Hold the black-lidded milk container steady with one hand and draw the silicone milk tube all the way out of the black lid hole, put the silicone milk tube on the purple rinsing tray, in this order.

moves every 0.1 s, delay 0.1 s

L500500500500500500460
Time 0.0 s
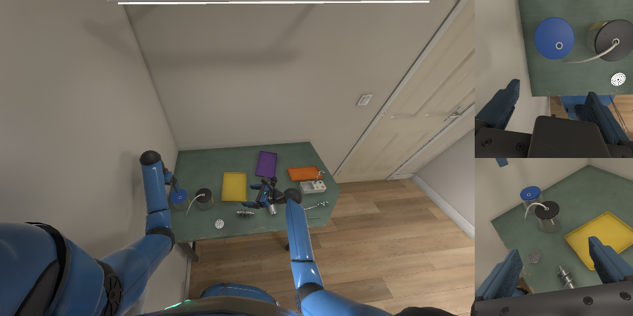C547 R514679350425556536543499590094e557657249 L413681359500600500599500489094e437648286

R492503502 L502503498504502500460
R481508506 L506508495511505499460
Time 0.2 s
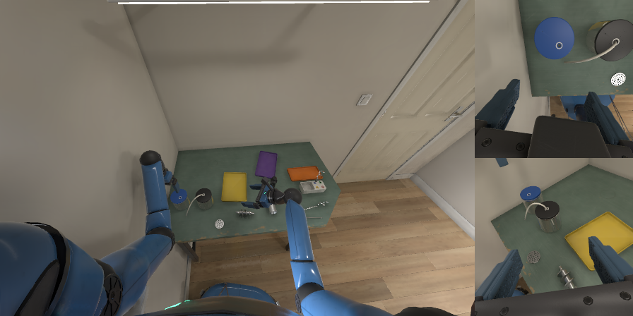C547 R512680350425556536543499590094e557657250 L413681358500600503599500487094e437649285

R469512510499501499500 L509512492517507499500
R461515513499502498500 L510512492522509499500
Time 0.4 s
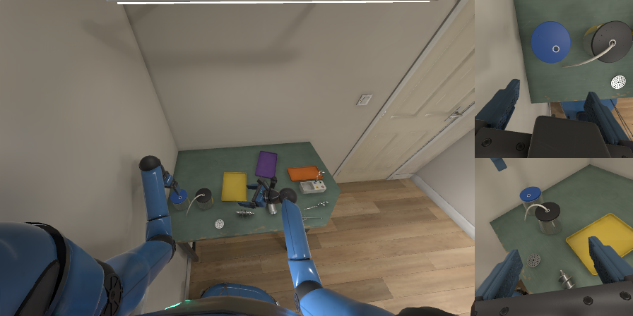C547 R506682353426556536543499590094e556657252 L415684357501599515598502482083e439652276

R457517514499502498500 L510511493524511498460
R456518514499502498500 L510510494525511498463
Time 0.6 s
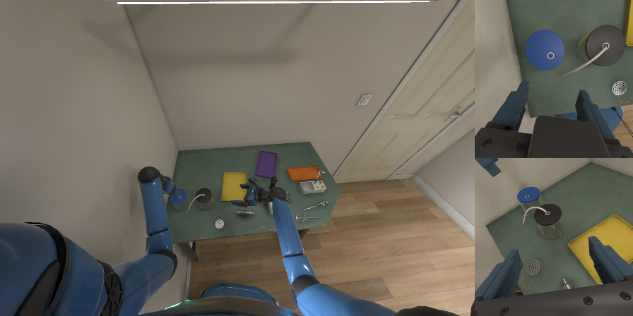C547 R496686356427558537545499589094e553656256 L417687355504594533597504474054e442656266

R457517514499501498500 L510509495525511499500
R457517514498502497500 L510508494525511499500
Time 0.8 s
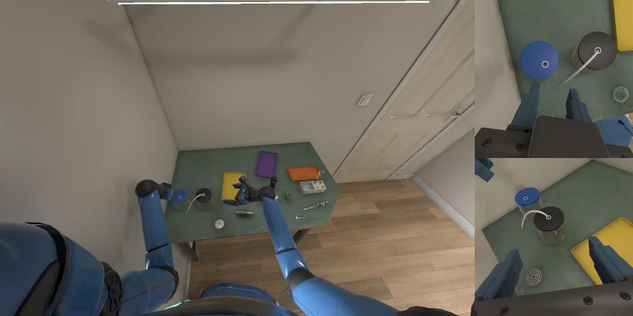C547 R484691360429560537546500589094e550654261 L420689354510584553593510466031e446658255

R457518515 L511508493525510498500
R457518515499501498500 L512509492524510498500
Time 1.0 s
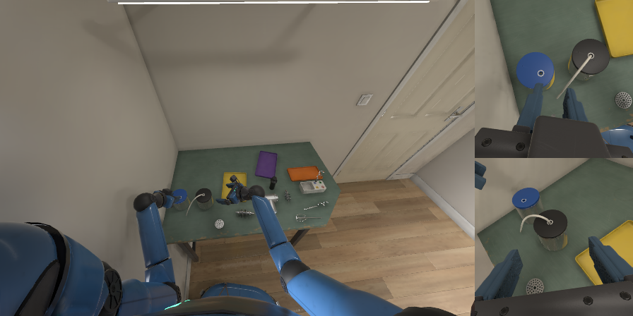C547 R474696363430561537547500588094e545652266 L423691352516573567591516461031e450659245

R462515513499501498500 L511509491521509499500
R470511510 L509508491517507499500
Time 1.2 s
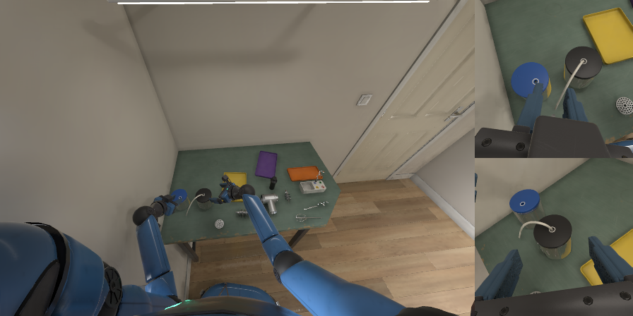C547 R468698365431563537547500588094e540648272 L425693351520564574589520459031e454658239

R482507506500501499500 L507506494511505499500
R493503502 L503502497505502500500
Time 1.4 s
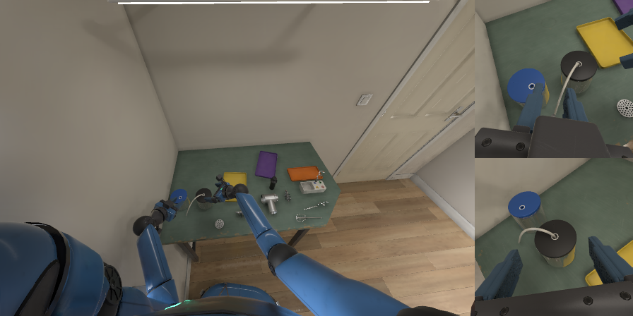C547 R464700367432563537547500588094e538646274 L426694349524557579587523457031e456658236

L501500499
hold
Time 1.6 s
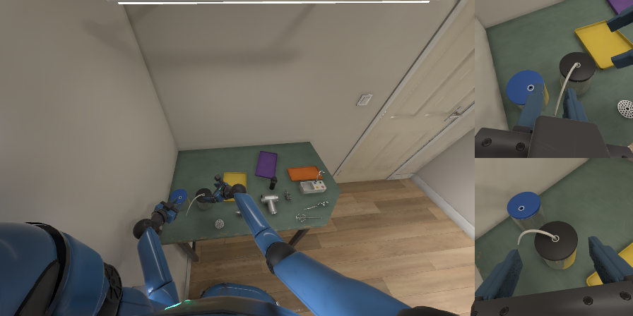C547 R463700367432563537548500588094e537646274 L426694349523556580587524457031e457658236

hold
R500501500 L500502500
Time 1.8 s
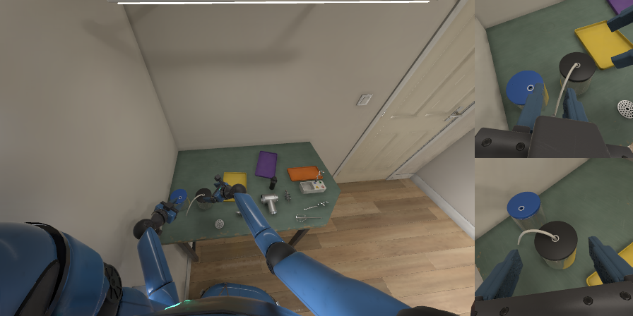C547 R463700367432563537548500588094e537646275 L426694349523556580587524457031e456658236

R500507500e500507500 L500507500e500507500
R500514500e500516500 L500514500e500516500
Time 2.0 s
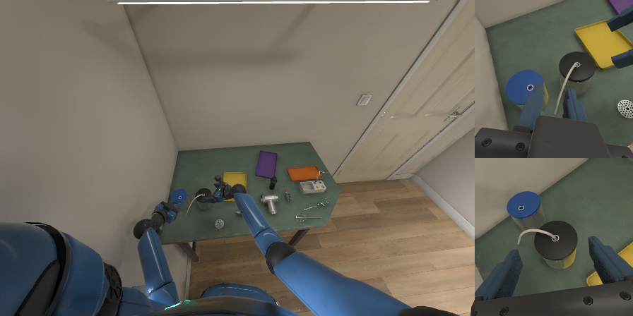C547 R463700367432563537548500588094e537646275 L426695349523556579587524457031e456658236

R500520500e500521500 L500520500e500521500
R500524500e500520501 L500524500e500521500
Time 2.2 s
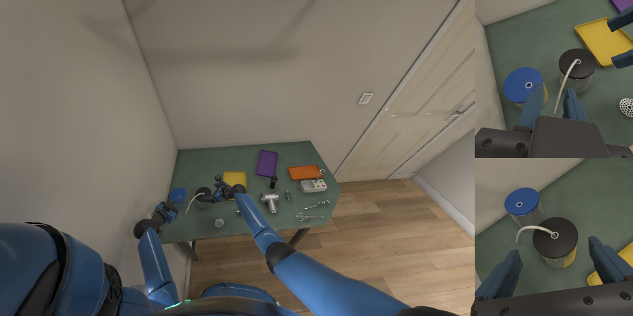C547 R463700367432563537548500588094e537646275 L426694349524556579587524457031e456658236

R500524500e500519501 L500524500e500520500
R500521500e500520500 L500521500e500520500
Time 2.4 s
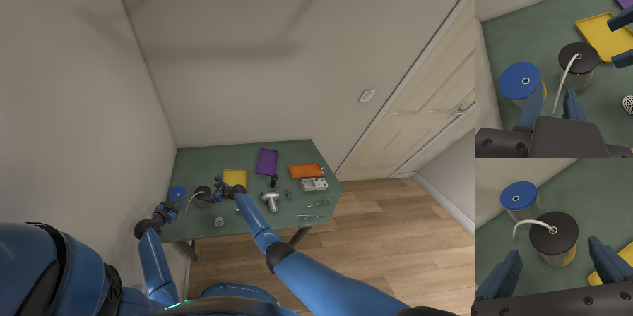C547 R463702367432563537548500588094e537646275 L426696349524556579587524457031e456658236

R500521500e500520500 L500520500e500520500
R500520500e500520500 L500520500e500520500
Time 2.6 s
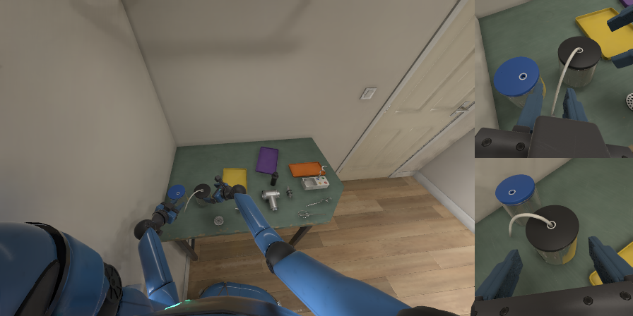C547 R463702367432563537548500588094e537645275 L426696349523556579587524457031e456657236

R500519500e500520500 L500519500e500520500
R500519500e500520500 L500520500e500520500
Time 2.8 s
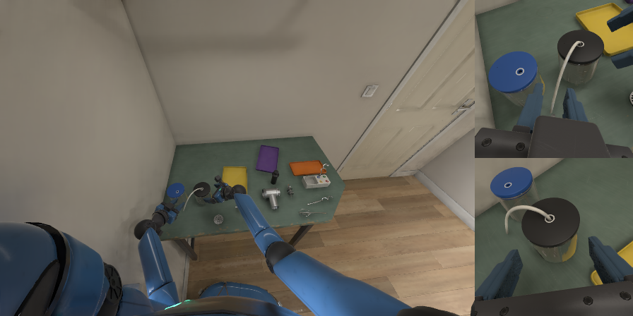C547 R463702367432563537548500588094e537646275 L426696349524556579587524457031e456658236

R500520499e500520500 L500520500e500520500
R500519500e500520500 L500519500e500520500
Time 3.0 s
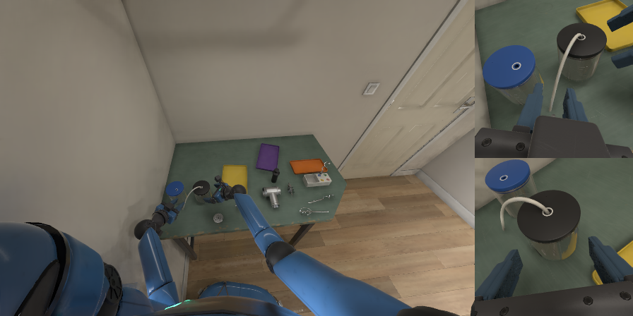C547 R463702367432563537548500588094e537646275 L426696349524556579587524457031e456658236

R500519500e500521500 L500518499e500520500
R500515500e501521499 L500515499e500520500
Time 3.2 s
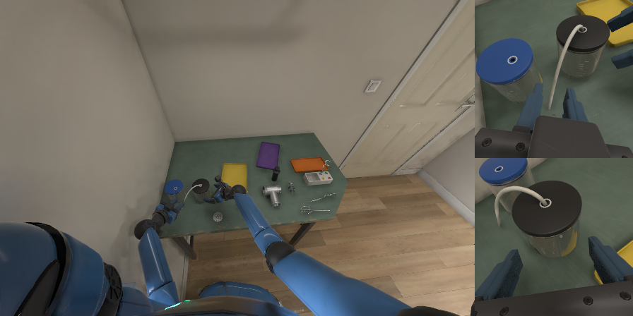C547 R463701367432563537548500588094e537646275 L426696349524556579587524457031e456658236

R500509499e501517498 L500510500e500516500
hold
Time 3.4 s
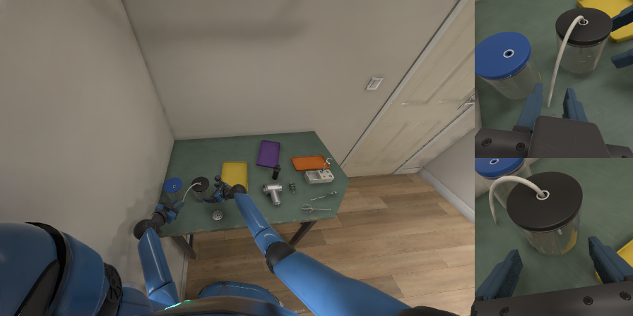C547 R463700367432563537548500588094e537646274 L426694349523556579587524457031e456658236

R500500500
hold
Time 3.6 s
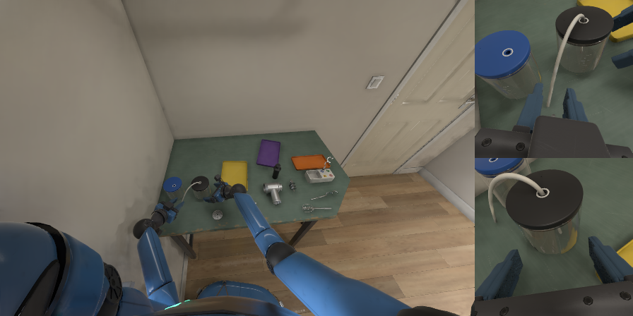C547 R463700367432563537548500588094e537646274 L426694349523556579587524457031e456658236

hold
hold
R494504503 L502504506
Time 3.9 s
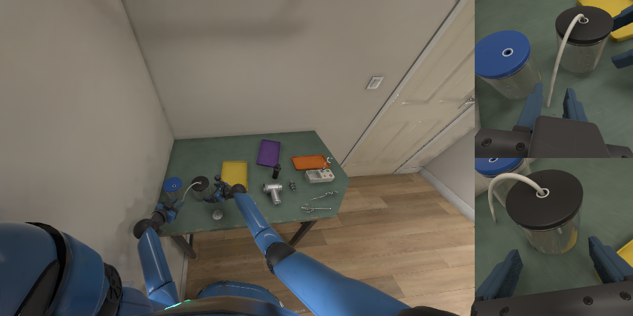C547 R463700367432563537548500588094e537646275 L426694349523556579587524457031e456658236

R488508506 L504509512
R485511507 L504511516
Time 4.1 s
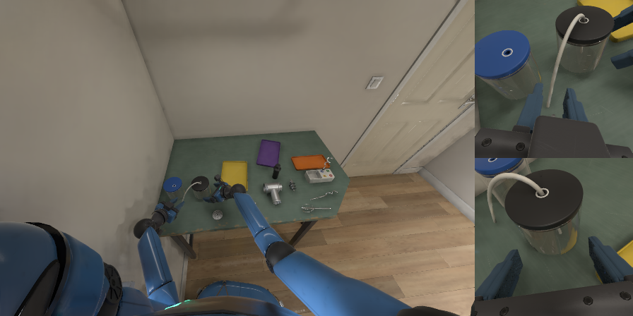C547 R460702368432563537548500588094e535644277 L427696352523556579587524457031e455658238

R485512508499500501500 L504512517
R488510507 L503509513
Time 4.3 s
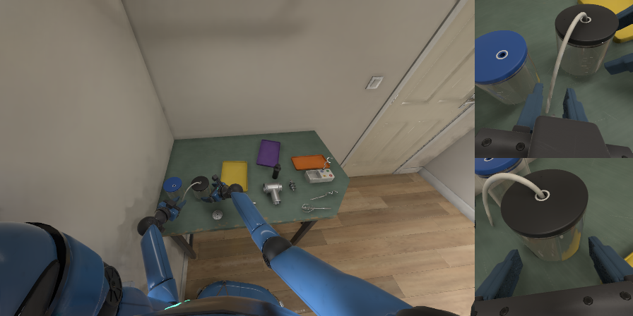C547 R458704369432563537548500588094e532641281 L428698355523556579587524457031e453659240

R492506504 L502506509
R497503501 L501503504
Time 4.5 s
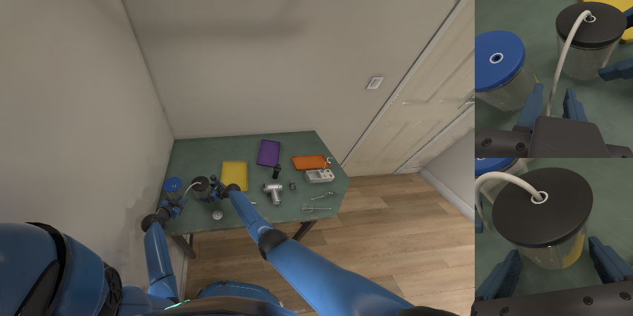C547 R456706371431563536548501588094e530638284 L429700357524556579587524457031e453659241

hold
hold
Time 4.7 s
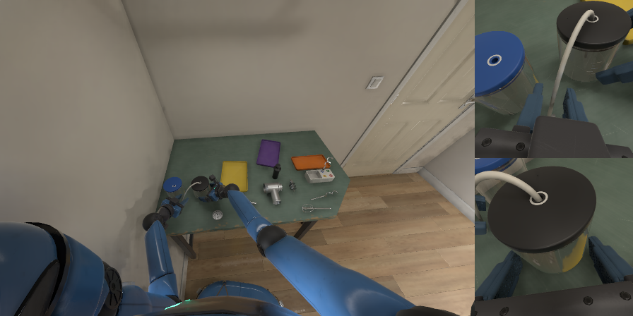C547 R455706371431563537548501588094e530637285 L429700358524556579587524457031e452659241

R500500500
R500500500500500500497
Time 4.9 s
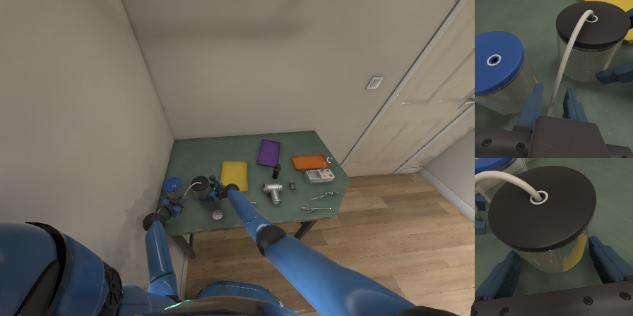C547 R455706371431563537548501588094e530637285 L429700358523556579587524457031e452659242

hold
hold
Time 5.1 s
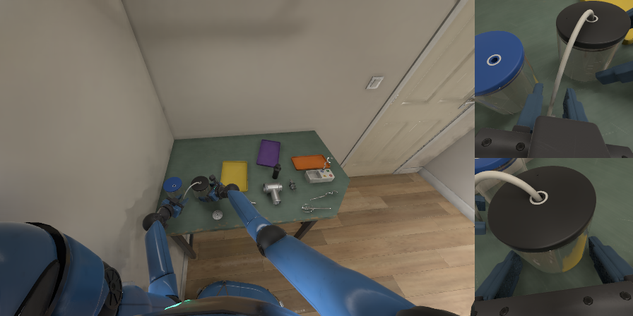C547 R455706371431563537548501588094e530638285 L429700358523556579587524457031e452659241

hold
R500500500500500500496
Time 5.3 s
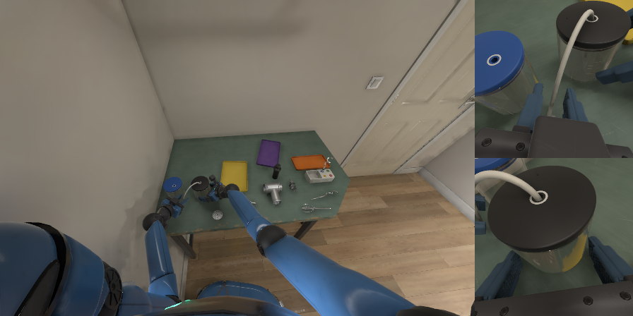C547 R455706371431563537548501588093e530637285 L429700358523556579587524457031e452659241

R500500500500500500508
hold
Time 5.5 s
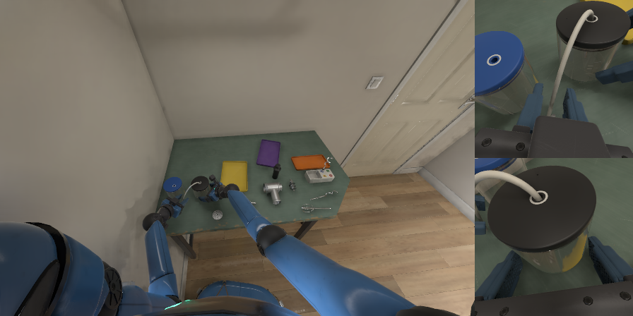C547 R455706371431563537548501588091e530637285 L429700358523556579587524457031e452659242

R500500500500501500497
hold
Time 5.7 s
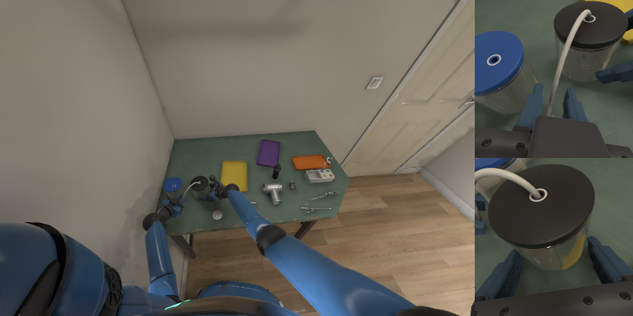C547 R455706371431563537548501588091e530638285 L429700358523556579587524457031e452659241

hold
hold
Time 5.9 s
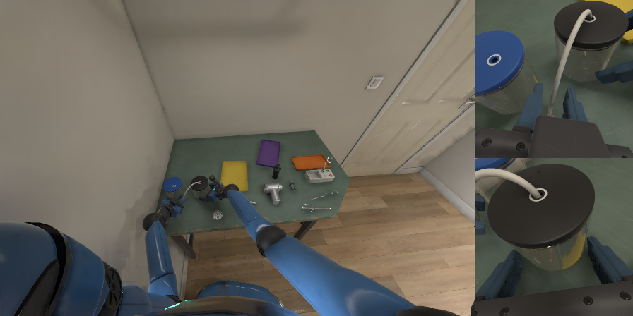C547 R455706371432563537548501588089e530638285 L429700358523556579587524457031e452659241

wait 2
L500500500500500500469
hold
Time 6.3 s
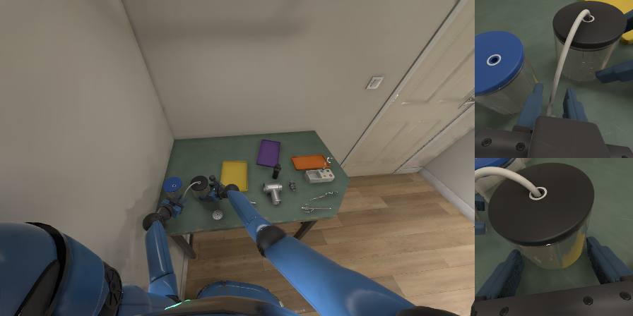C547 R455706371432563537548501588089e530638284 L429700358523556579587524457031e452659241

hold
hold
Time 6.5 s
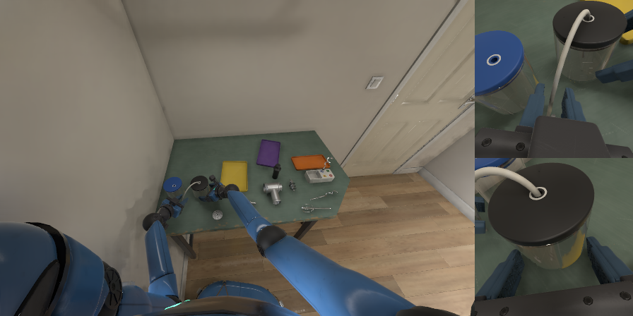C547 R455706371432563537548501588089e530638284 L429700358523556579587524457013e452659241

hold
hold
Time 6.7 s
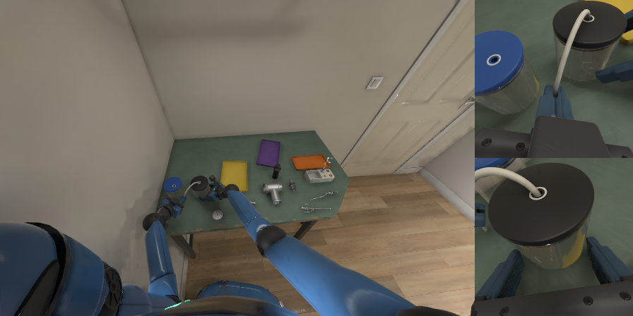C547 R455706371432563537548501588089e530638284 L429700358523556579587524457004e452659241

L500496500
L501489500
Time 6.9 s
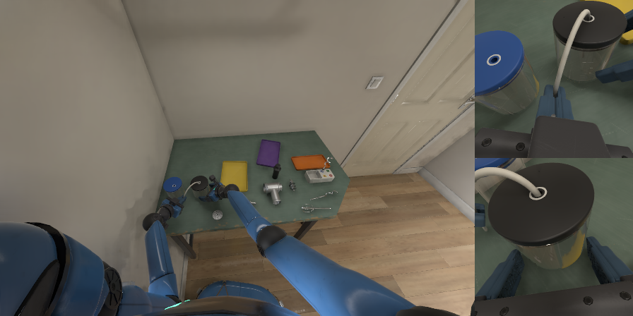C547 R455706371432563537548501588089e530638284 L429700358523556579587524457004e452659241

L502480501
L503472502499500501500
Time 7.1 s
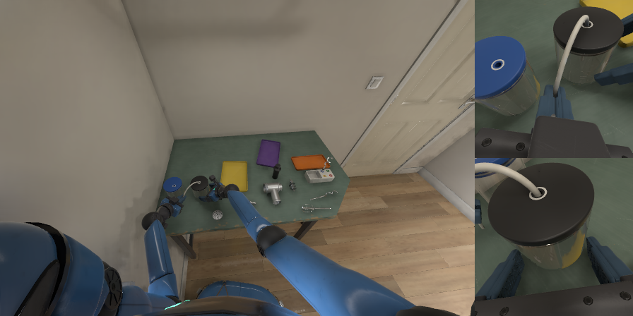C547 R455706371432563537548501588089e530638285 L429696358523556579587524457004e452659241

L504467504497500504500
L506464505495500506500
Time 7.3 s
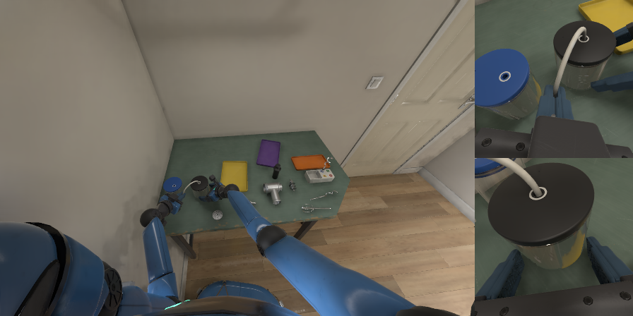C547 R455706371432563537548501588089e530638285 L430686359521560578586526457004e452659241

L508462506494500507500
L508462507493500508500
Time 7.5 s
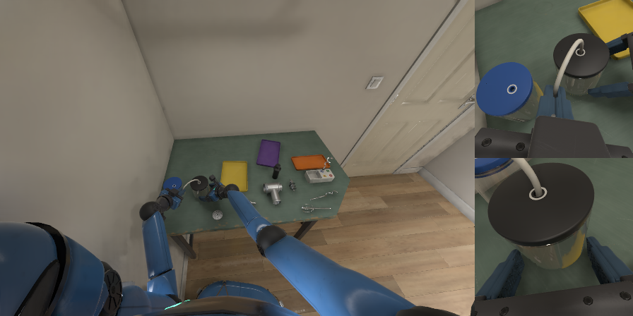C547 R455706371432563537548501588089e530638285 L431680360518563575585528456004e451659244

L508463507493500509500
L507463506493500509500
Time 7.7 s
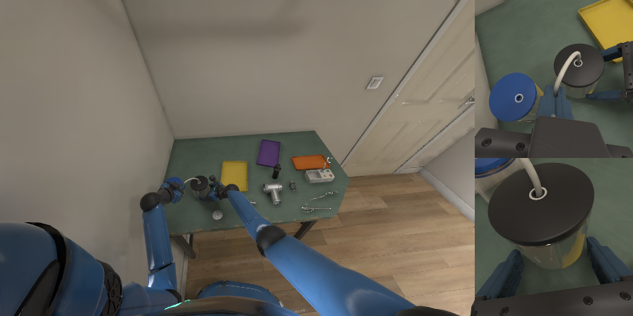C547 R455706371432563537548501588089e530638285 L433672362513568572583532454004e449659248

L506462505493501508500
L505461504494501507500
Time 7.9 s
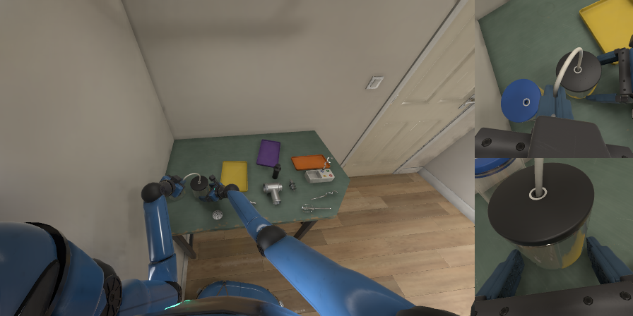C547 R455706371432563537548501588089e530638285 L435661363508574567580535452004e448658255

L504461504495500505500
L504460503
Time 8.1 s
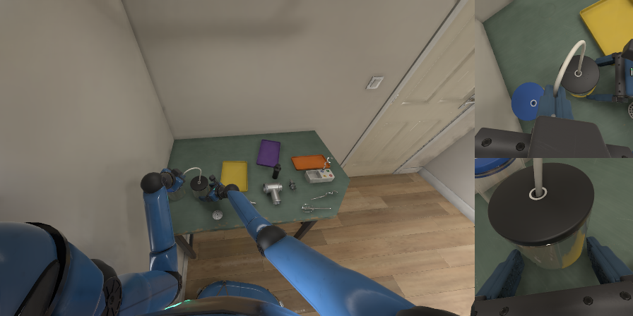C547 R455706371432563537548501588089e530638284 L436655364506576565579536451004e446657262

L502464502
L501471501
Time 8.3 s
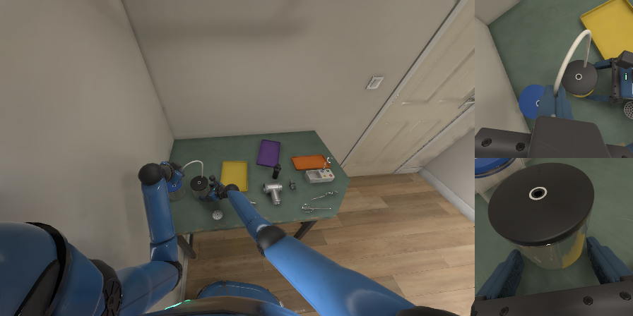C547 R455706371432563537548501588089e530638284 L436646364506576565579536451004e445656268

L501481500
hold
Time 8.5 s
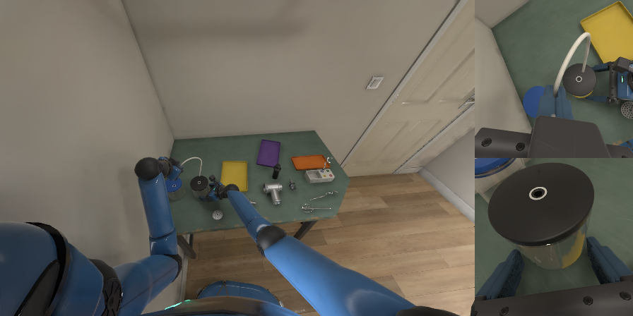C547 R455706371432563537548501588089e530638284 L436642364506576565579536451004e444655272

L500499500
hold
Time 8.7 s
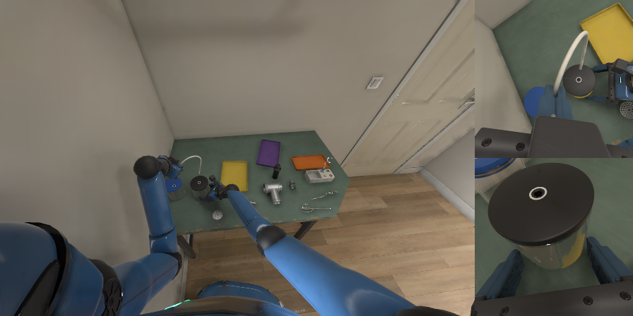C547 R455706371432563537548501588089e530638284 L436642364506576565579536451004e444655272

hold
hold
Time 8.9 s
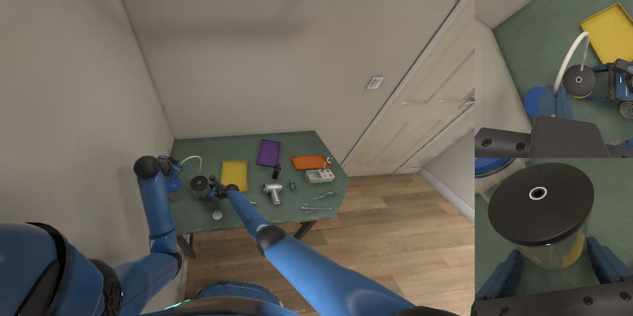C547 R455706371432563537548501588089e530638284 L436642364506576565579536451004e444655272

hold
hold
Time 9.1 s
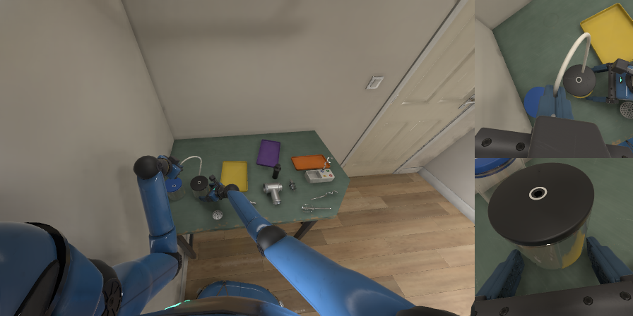C547 R455706371432563537548501588089e530638284 L436642364506576565579536451004e444655272

hold
hold
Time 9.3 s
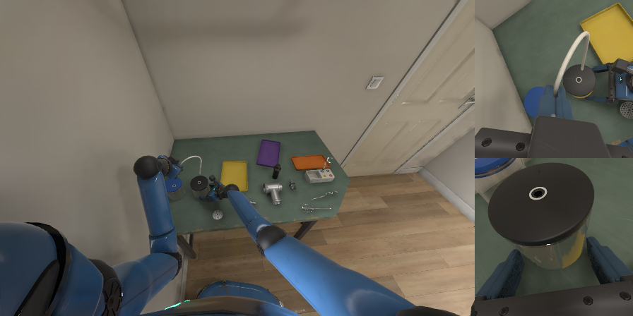C547 R455706371432563537548501588089e530638284 L436642364506576565579536451004e444655272

hold
hold
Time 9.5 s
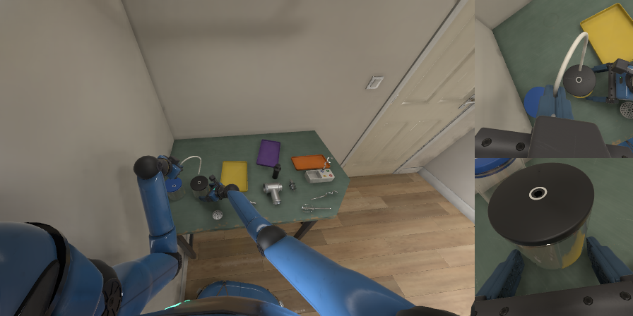C547 R455706371432563537548501588089e530638284 L436642364506576565579536451004e444655272

hold
hold
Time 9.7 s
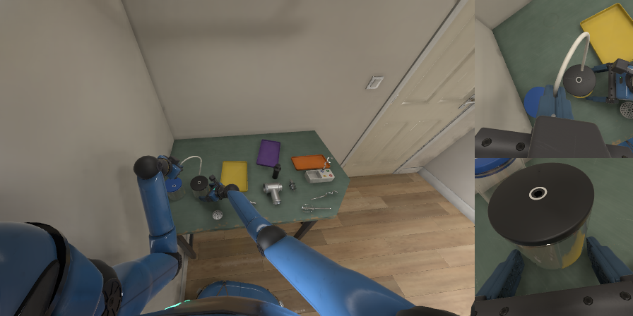C547 R455706371432563537548501588089e530638284 L436642364506576565579536451004e444655272

hold
hold
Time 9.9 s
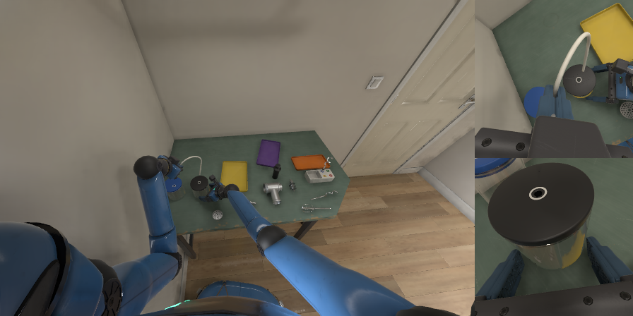C547 R455706371432563537548501588089e530638284 L436642364506576565579536451004e444655272

hold
hold
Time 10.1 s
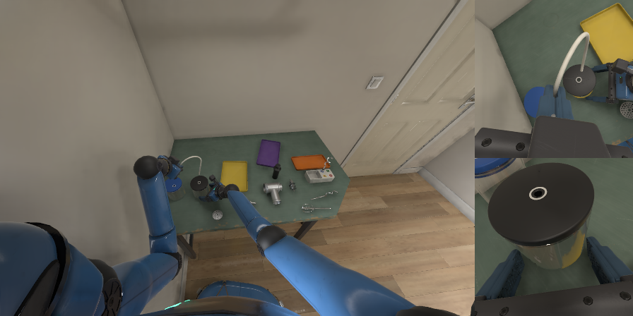C547 R455706371432563537548501588089e530638284 L436642364506576565579536451004e444655272

hold
R500499500500500500505 L493498506498499501500
